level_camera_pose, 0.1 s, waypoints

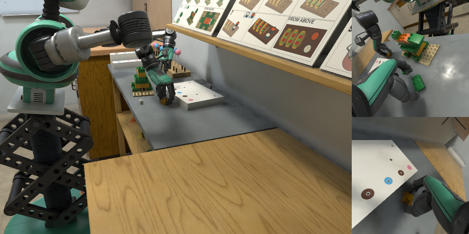R -49 426 1152, 1 100 0, 70 -1 -71, 34, tips 15 20 125, 24 69 126, 6 71 126, -10 40 66, -21 39 60. L -74 401 1461, 0 100 -2, 32 1 95, 62, tips 15 -8 124, 24 -85 126, 6 -85 125, -10 -40 66, -21 -39 60. Base. Camera 1267, -1 40 91, 100 1 0
R488607538501600500570499429034t500500500i500500500m500500500r500500500l500500500 L481600615500600498532501595062t500500500i500500500m500500500r500500500l500500500 B500500500

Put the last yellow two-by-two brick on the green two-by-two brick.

R488607538501600500570499428014t500504500i500493500m500492500r500500499l500501499 L482600615500600498531502595062r500500499 B500501500
